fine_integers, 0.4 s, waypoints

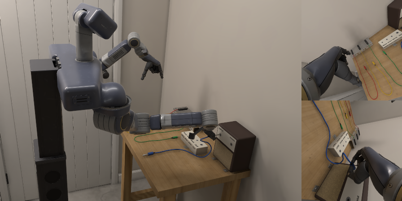R 628 -50 136, 60 0 -80, 0 100 0, 3, tips 17 34 107, 18 59 108, 6 46 62, -10 44 55, -22 42 50. L 467 351 314, 0 0 -100, -100 0 0, 72, tips 15 12 123, 16 -105 124, 6 -44 75, -10 -40 66, -21 -39 60. Base. Camera -156 -1070 867, 37 84 -41, 93 -37 7
62781,-5010,13629,-46,24931,-25,332,1741,3394,10654,1819,5900,10780,609,4552,6187,-1004,4395,5472,-2218,4246,4998,46741,35106,31357,22182,-22189,-12,7187,1515,1230,12299,1559,-10549,12381,635,-4364,7452,-994,-3976,6601,-2130,-3871,6027,0,0,0

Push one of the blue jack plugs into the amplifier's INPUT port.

63124,-5126,13486,-369,25297,93,0,1849,4516,10066,2041,4801,10090,611,4555,6230,-1021,4325,5507,-2243,4244,4990,46749,35115,31352,22187,-22202,-16,7204,1508,1203,12307,1573,-10567,12421,607,-4395,7474,-1000,-3975,6605,-2100,-3872,6009,2,-1,-1
